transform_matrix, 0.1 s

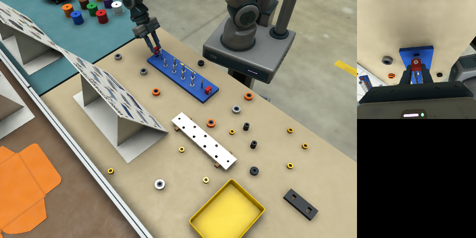R 323 -286 66, 13 49 -86, -97 24 -1, 25. Base. Camera 1035 323 883, -45 -32 -83, -53 85 -4
matrix: -0.203 -0.970 0.130 0.323 -0.836 0.241 0.493 -0.286 -0.510 -0.009 -0.860 0.066; gripper: 0.025
base: 0.000 0.000 0.000

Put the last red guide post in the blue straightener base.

matrix: -0.203 -0.970 0.131 0.320 -0.836 0.241 0.493 -0.288 -0.510 -0.009 -0.860 0.065; gripper: 0.000
